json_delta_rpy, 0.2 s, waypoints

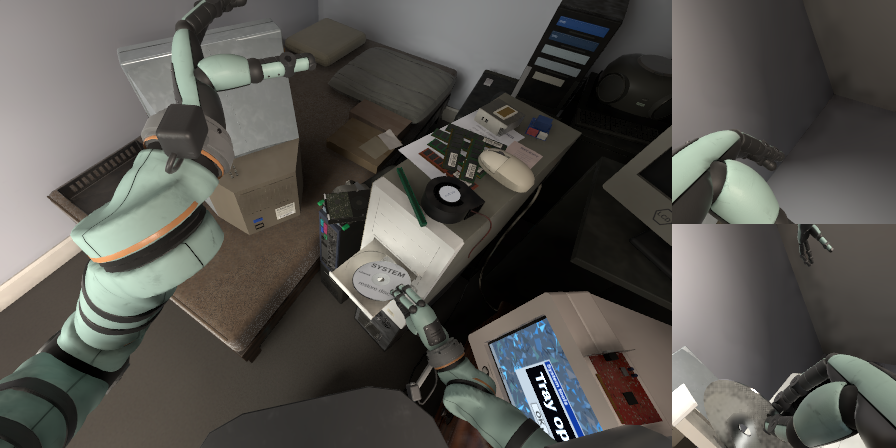R 344 -193 757, 86 26 -44, 42 13 90, 0, tips 13 35 104, 17 45 105, 4 44 105. L 449 -19 1207, 51 -85 12, -81 -52 -27, 81, tips 13 10 103, 18 -89 104, 3 -89 105. Camera 142 -16 1340, 55 -13 -83, -19 -98 3

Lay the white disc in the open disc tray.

{"right": {"position": {"x": -1.8, "y": -2.5, "z": -16.2}, "rotation": {"roll": -0.3, "pitch": 1.1, "yaw": 0.0}, "thumb": {"thumb_x": 0.6, "thumb_y": 9.0, "thumb_z": -3.4}, "index": {"index_x": -0.4, "index_y": -6.5, "index_z": -2.7}, "middle": {"middle_x": 0.1, "middle_y": -4.3, "middle_z": -2.2}}, "left": {"position": {"x": -0.3, "y": 0.1, "z": 0.1}, "rotation": {"roll": -0.1, "pitch": -0.1, "yaw": 0.0}}}
